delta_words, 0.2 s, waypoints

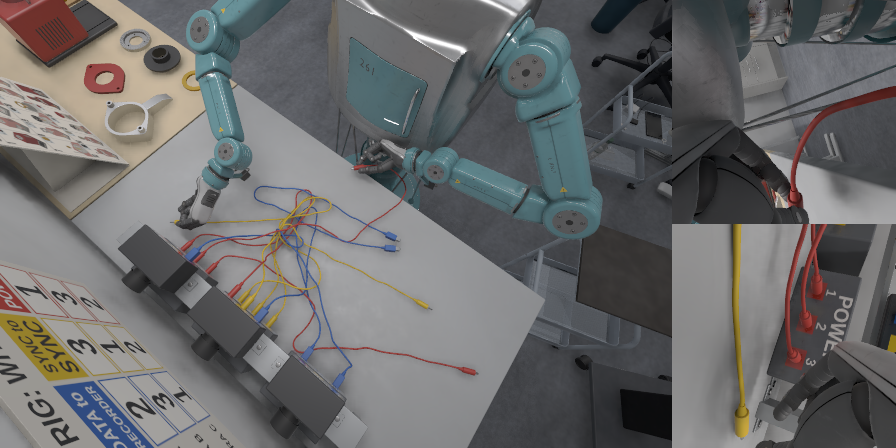R -366 767 319, -84 55 -3, 4 1 -100, 12, tips 15 28 124, 15 66 126, 6 43 74. L 103 766 478, -82 55 -19, 22 0 -98, 1, tips 15 -36 124, 16 -59 124, 6 -45 63. Base. Camera 809, 4 93 37, 100 -4 0

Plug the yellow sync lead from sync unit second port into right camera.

R left 8 down 15 near 2 tipaway 0 close 1t500499500i500500500m500500500 L close 1t501491497i502510497m500500500
